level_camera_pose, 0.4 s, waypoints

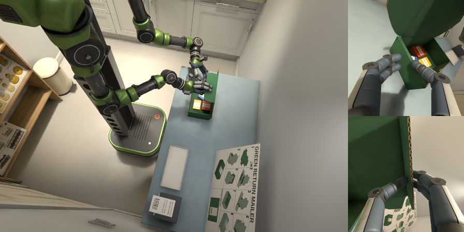R 200 1006 608, 98 -5 -19, -5 -100 1, 0, tips 0 -3 140, 12 13 147, -12 13 146. L 197 1133 758, 43 46 -78, -65 -44 -62, 21, tips 0 20 145, 12 -18 147, -12 -18 146. Base. Camera 2105, 1 91 41, 100 -1 0
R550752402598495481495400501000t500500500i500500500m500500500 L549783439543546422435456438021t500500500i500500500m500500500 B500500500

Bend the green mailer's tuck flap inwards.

R549750402598501481501400500011t500492502i500506500m500507500 L549785439543548423435457437005t500492498 B500499500
